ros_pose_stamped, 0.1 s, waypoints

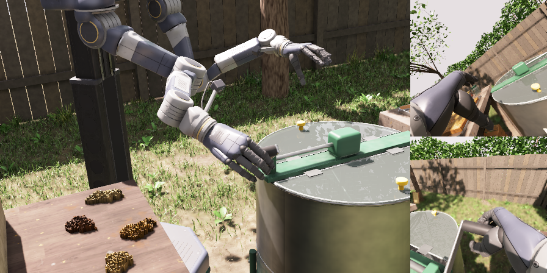R 660 -486 1011, 59 32 -74, 69 -68 26, 34, tips 16 22 124, 21 71 125, 4 70 125, -12 71 122, -27 73 109. L 658 111 1055, 59 -39 -71, -59 39 -71, 96, tips 15 12 123, 21 -106 124, 4 -106 125, -13 -107 122, -28 -104 102. Camera 919 -1381 1488, -37 84 -40, 92 38 -6
right_pose: {position: {x: 0.6602, y: -0.4857, z: 1.0108}, orientation: {x: -0.844, y: -0.399, z: -0.359, w: 0.018}}
right_gripper: {position: 0.0340}
right_thumb: {thumb_x: 0.0155, thumb_y: 0.0216, thumb_z: 0.1244}
right_index: {index_x: 0.0209, index_y: 0.0710, index_z: 0.1252}
right_middle: {middle_x: 0.0041, middle_y: 0.0702, middle_z: 0.1251}
right_ring: {ring_x: -0.0124, ring_y: 0.0709, ring_z: 0.1218}
right_little: {little_x: -0.0274, little_y: 0.0727, little_z: 0.1092}
left_pose: {position: {x: 0.6583, y: 0.1106, z: 1.0546}, orientation: {x: -0.438, y: 0.814, z: -0.336, w: 0.181}}
left_gripper: {position: 0.0960}
left_thumb: {thumb_x: 0.0151, thumb_y: 0.0120, thumb_z: 0.1231}
left_index: {index_x: 0.0211, index_y: -0.1057, index_z: 0.1242}
left_middle: {middle_x: 0.0040, middle_y: -0.1062, middle_z: 0.1253}
left_ring: {ring_x: -0.0125, ring_y: -0.1069, ring_z: 0.1215}
left_little: {little_x: -0.0281, little_y: -0.1044, little_z: 0.1022}

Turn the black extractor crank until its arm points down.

right_pose: {position: {x: 0.6649, y: -0.4831, z: 1.0053}, orientation: {x: -0.844, y: -0.399, z: -0.359, w: 0.017}}
right_gripper: {position: 0.0216}
right_thumb: {thumb_x: 0.0154, thumb_y: 0.0278, thumb_z: 0.1244}
right_index: {index_x: 0.0209, index_y: 0.0644, index_z: 0.1252}
right_middle: {middle_x: 0.0041, middle_y: 0.0621, middle_z: 0.1251}
right_ring: {ring_x: -0.0124, ring_y: 0.0627, ring_z: 0.1218}
right_little: {little_x: -0.0275, little_y: 0.0645, little_z: 0.1092}
left_pose: {position: {x: 0.6580, y: 0.1112, z: 1.0540}, orientation: {x: -0.438, y: 0.816, z: -0.332, w: 0.177}}
